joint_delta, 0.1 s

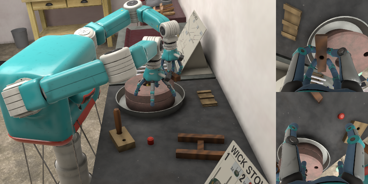R joints 111 10 -85 76 -71 80 82, 389 104 160, -1 0 -100, -100 -5 1, 126, tips 0 -79 120, 78 0 120, 0 79 120, -78 0 120. L joints 86 79 -79 112 -80 83 -45, 431 325 153, 1 0 -100, -10 -99 0, 32, tips 0 21 122, 25 0 123, 0 -24 122, -23 0 122. Torso joints 399. Base. Camera 606 -1012 785, -22 85 -47, 97 21 -8

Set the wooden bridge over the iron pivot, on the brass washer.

Rt500500500i500500500m500500499r500500500 L507558514610520505640485t500471481i460500471m500538472r538500473 B500500500
